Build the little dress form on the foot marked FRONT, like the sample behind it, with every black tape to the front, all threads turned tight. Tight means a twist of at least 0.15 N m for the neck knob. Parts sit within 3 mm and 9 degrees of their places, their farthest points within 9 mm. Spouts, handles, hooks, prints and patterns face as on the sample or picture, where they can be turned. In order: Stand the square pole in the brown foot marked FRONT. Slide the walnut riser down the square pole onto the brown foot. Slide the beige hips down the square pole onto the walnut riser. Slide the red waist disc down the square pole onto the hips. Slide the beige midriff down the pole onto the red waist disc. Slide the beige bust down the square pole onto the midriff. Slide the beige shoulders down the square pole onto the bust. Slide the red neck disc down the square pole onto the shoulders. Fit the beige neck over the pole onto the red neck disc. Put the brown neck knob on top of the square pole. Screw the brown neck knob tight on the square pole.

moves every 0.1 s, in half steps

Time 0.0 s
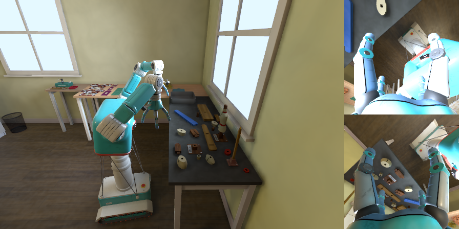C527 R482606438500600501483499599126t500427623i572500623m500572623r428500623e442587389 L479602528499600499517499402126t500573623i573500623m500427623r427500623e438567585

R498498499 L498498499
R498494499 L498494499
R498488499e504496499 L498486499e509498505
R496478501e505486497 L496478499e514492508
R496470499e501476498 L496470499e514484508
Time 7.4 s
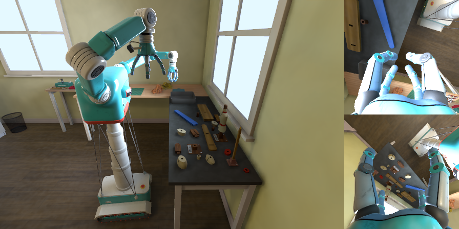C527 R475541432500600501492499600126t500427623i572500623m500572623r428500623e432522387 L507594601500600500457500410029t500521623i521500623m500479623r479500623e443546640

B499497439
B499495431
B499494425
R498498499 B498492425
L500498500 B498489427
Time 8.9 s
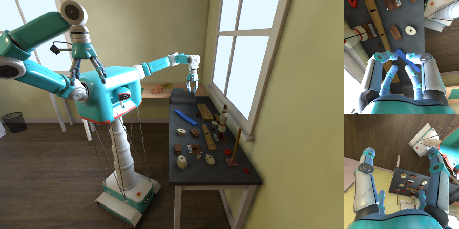C527 R425541400500600501546499589126t500427623i572500623m500572623r428500623e363521387 L543594527500600500415500447029t500521623i521500623m500479623r479500623e508546594

B554478470
B561478459
B565478455
B567477453
B566477455
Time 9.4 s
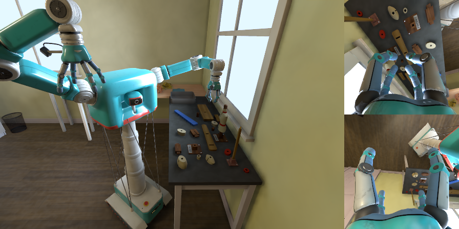C527 R428541382500600501563499578126t500427623i572500623m500572623r428500623e364521382 L568594483500600500406500465029t500521623i521500623m500479623r479500623e550546552

B561476461
B553475471
B543474482
B531473495
B517472509
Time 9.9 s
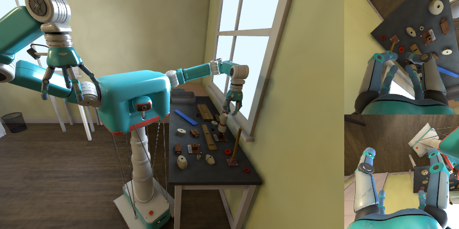C527 R428541366500600501576499565126t500427623i572500623m500572623r428500623e364521378 L584594440500600501402500482029t500521623i521500623m500479623r479500623e577546513

R495496509 L495494511
R495496509
hold
hold
L499498496
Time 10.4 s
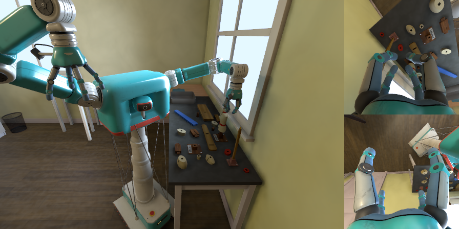C527 R432541365500600501573499568126t500427623i572500623m500572623r428500623e369521374 L585594445500600500402500479029t500521623i521500623m500479623r479500623e577546517

hold
hold
hold
hold
L522522502500508500500 B500500500
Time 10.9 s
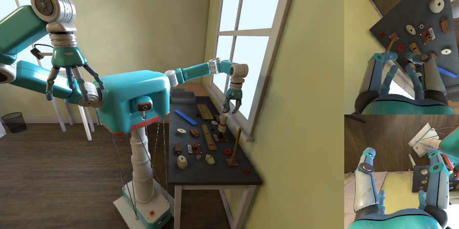C527 R432541365500600501573499568126t500427623i572500623m500572623r428500623e369521374 L586594445500600500402500479029t500521623i521500623m500479623r479500623e577546517

L547546503500514500500
L563566504500520500500
L570572503500522500500
L562564503500520500500
L546548501500516500500
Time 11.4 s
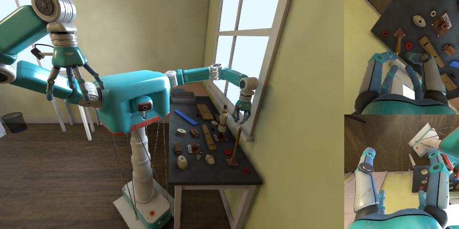C527 R432541366500600501573499568126t500427623i572500623m500572623r428500623e369521374 L601610446499600500400499495029t500521623i521500623m500479623r479500623e579555515

L525526499499510498500
hold
hold
hold
R498498501
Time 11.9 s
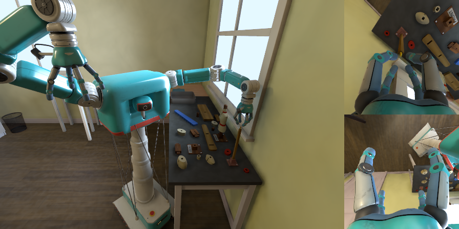C527 R432541366500600501573499568126t500427623i572500623m500572623r428500623e369521374 L604614446500600500400500499029t500521623i521500623m500479623r479500623e579557514

hold
hold
hold
hold
L497518497
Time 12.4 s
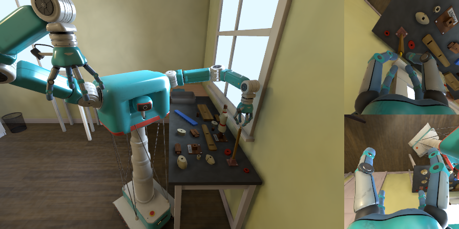C527 R432541366500600501573499568126t500427623i572500623m500572623r428500623e369521374 L604614446501600500400501499029t500521623i521500623m500479623r479500623e579557514

L495540495500498500500
L495552495
L499552498
L499546502
L499538502
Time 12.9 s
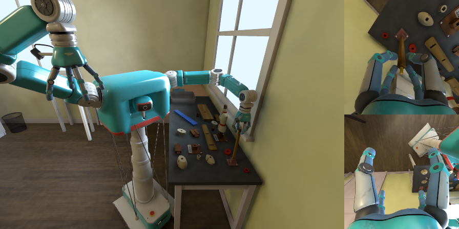C527 R432541366500600501573499568126t500427623i572500623m500572623r428500623e369521374 L604628445500600500400500498029t500521623i521500623m500479623r479500623e579563512

L498520501500500500500
L498506501
hold
R499498502
L499496502
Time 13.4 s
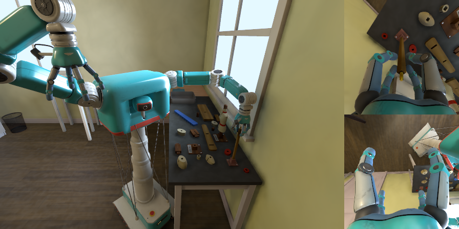C527 R432541366500600501573499568126t500427623i572500623m500572623r428500623e369521374 L604630445500600500400500498029t500521623i521500623m500479623r479500623e580565512

hold
hold
hold
hold
hold
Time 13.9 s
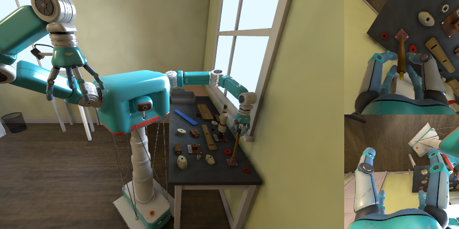C527 R432541366500600501573499568126t500427623i572500623m500572623r428500623e369521374 L604630445500600500400500499029t500521623i521500623m500479623r479500623e580565512

L499496502
hold
hold
hold
Lt500494499i496500500m500505500r504500500
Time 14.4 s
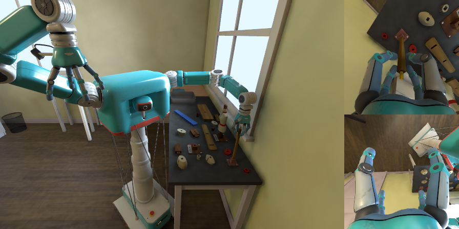C527 R432541366500600501573499568126t500427623i572500623m500572623r428500623e369521374 L604630445500600500400500499029t500521623i521500623m500479623r479500623e580565512

hold
Lt500495500m500505500
Lt500496500i496500500m500505500r504500500
Lt500496500i496500500m500505500r504500500
Lt500495500i496500500m500505500r504500500
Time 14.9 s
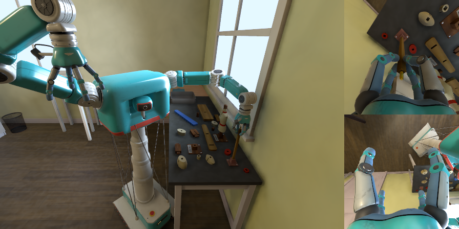C527 R432541366500600501573499568126t500427623i572500623m500572623r428500623e369521374 L604630445500600500400500499014t500513623i515500623m500486623r485500623e580565512

Lt500496500i496500500m500505500r504500500
Lt500496500i496500500m500505500r504500500
Lt500501500i495500500m500501499r504500500
Lt500501500i499500500m500500499r505500500
Lr505500500
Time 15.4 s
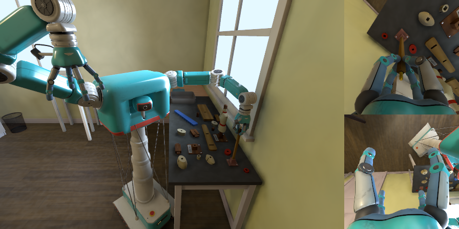C527 R432541366500600501573499568126t500427623i572500623m500572623r428500623e369521374 L604630445500600500400500499011t500512623i512500624m500488623r489500624e580565512

Lt500493497i491500495m500511495r508500495
Lt500487493i482500489m500519489r516500489
Lt500487493i481500489m500519489r516500489
L498482501m500518490
L498456501
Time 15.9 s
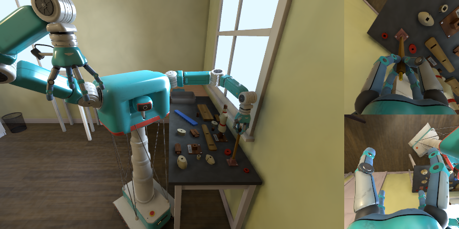C527 R432541366500600501573499568126t500427623i572500623m500572623r428500623e369521374 L604629445500600500400500499007t500510623i511500623m500490623r491500622e580564512

L496434499r515500491
L488426497500502500500
L466438486500508500500
L432460470500516500500e494472484
L406478457500522500500
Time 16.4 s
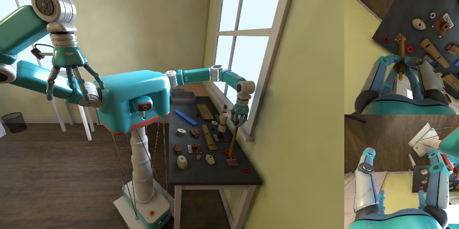C527 R432541366500600501573499568126t500427623i572500623m500572623r428500623e369521374 L596614441500600500400500505007t500510623i511500623m500490623r491500622e579557511

L399484452500524500500
L399486454500524500500
R499496502 L401486455500524500500
L401486455500524500500
L399486454499524502500
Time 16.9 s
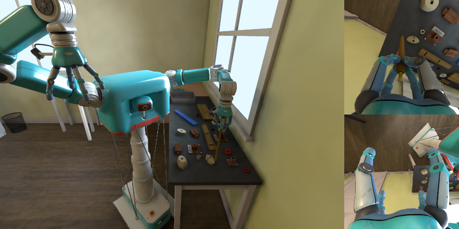C527 R432541366500600501573499568126t500427623i572500623m500572623r428500623e369521374 L567610427501600500404500529007t500510623i511500623m500490623r491500622e576554501

L399486454499524502500
L401486455500524500500
L412486460500522500500
L428488467500518500500e474490453
L452492478500512500500e480490467
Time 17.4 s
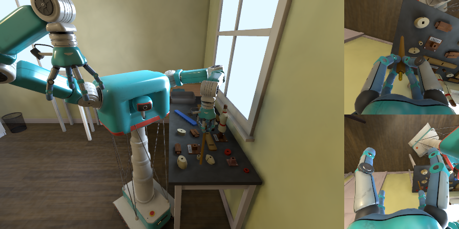C527 R432541365500600501573499568126t500427623i572500623m500572623r428500623e369521374 L544608417500600500412500547007t500510623i511500623m500490623r491500622e569553485

L479496492m499518489r514500491
hold
hold
hold
L498496501
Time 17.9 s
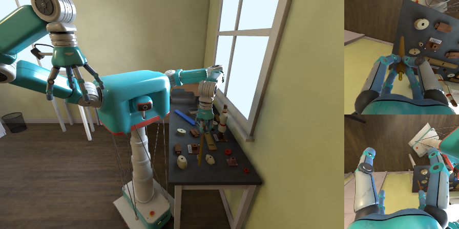C527 R432541366500600501573499568126t500427623i572500623m500572623r428500623e369521374 L543608416500600500412500548007t500510623i511500623m500490623r491500622e568552484

B500500506
B499500517
Lm499519489r513500492 B497500531
R499498504 B496501543
L501496504 B496502553
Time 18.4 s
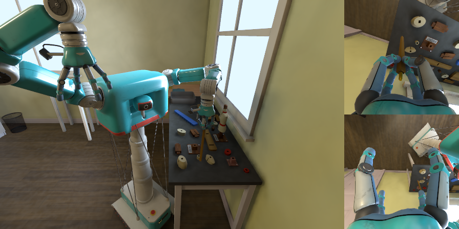C527 R441541365500600501567499575126t500427623i572500623m500572623r428500623e376521369 L546607426500600500408500540007t500510623i511500623m500490623r491500622e566552493

R502498501 L501498502 B496503562
B495504570
R502498501 B494506576
L499496502 B494508580
Lm499519488 B494511583
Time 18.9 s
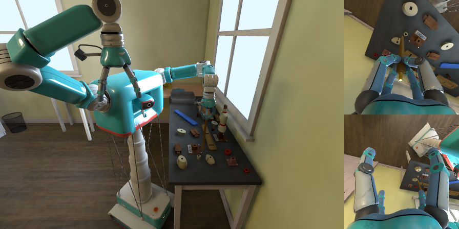C527 R464541367500600501549499587126t500427623i572500623m500572623r428500623e401521356 L553607450500600500402500519007t500510623i511500623m500490623r491500622e557552521

R504498501 Lm499519488 B493513585
Lm499519488 B493514582
Lm499519488 B493517577
Lm499519488r513500493 B493520568
Lm499519488 B493522560
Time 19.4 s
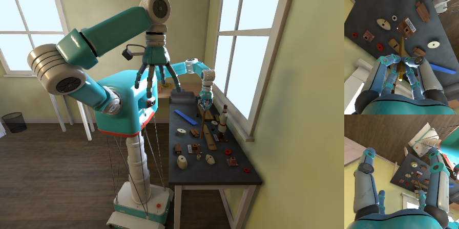C527 R494541377500600501522499598126t500427623i572500623m500572623r428500623e434521348 L556608481500600500401500490007t500510623i511500623m500490623r491500622e541552549

L500498500m498519488 B494524551
Li483500491m498519488 B494526538
Lm498519488 B494527523
R495498496 L497498497m498519488
Lm498519488
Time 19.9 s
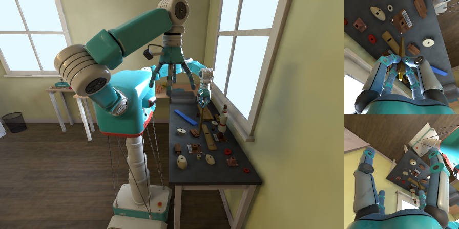C527 R504541382500600501512499599126t500427623i572500623m500572623r428500623e449521347 L555608492500600500402500480007t500510623i511500623m500490623r491500623e531552560

L496496499t499488493i483500490m498519488
Lm498519488
Lm498519488
Lm498519488
Lm498519488
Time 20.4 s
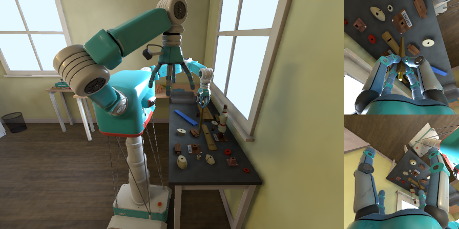C527 R503541382500600501512499599126t500427623i572500623m500572623r428500623e449521347 L555608492500600500402500480007t500510623i511500623m500490623r491500623e531552559

Lt499488493m498519488r512501493
Lt499488493m498519488
Lt499488493m498519488
L498498499t499488493m498519488r512501493 B500500500
L489508487500506500500t499488493m498520488r512501493
L481524472500512500500t499488493i483501490m498520488r512501493
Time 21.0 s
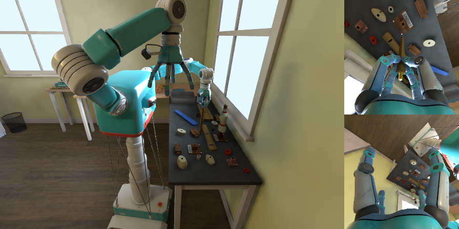C527 R503541381500600501513499599126t500427623i572500623m500572623r428500623e449521347 L556608490500600500402500482007t500510623i511500623m500490623r491500623e533552558

R499498502 L465534461500518500500t499488493i483501490m497520488r512501493
L458536459501520498500t499488493i483501490m497520488
L466536459500518500500t499488493i483501490m497520488
R501498498 L478528467500514500500t499488493i483501490m497520488
R501498498 L489514480498510499500t499488493i483501490m497520488
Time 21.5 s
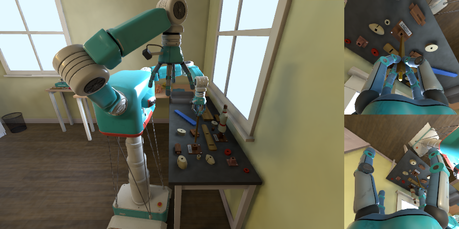C527 R504541382500600501512499599126t500427623i572500623m500572623r428500623e449521347 L547618480500600501400500497007t500510623i511500623m500490623r491500623e533557551

R496498499 L494502492t499488493i483501490m497520487r512501493
L494496498t499488493i483501490m497520487r512501493
Lt499488493i483501490m497520487r512501493
Lt499487493i483501490m497520488r512501494
Lt499487493i483501490m497520487r512501494
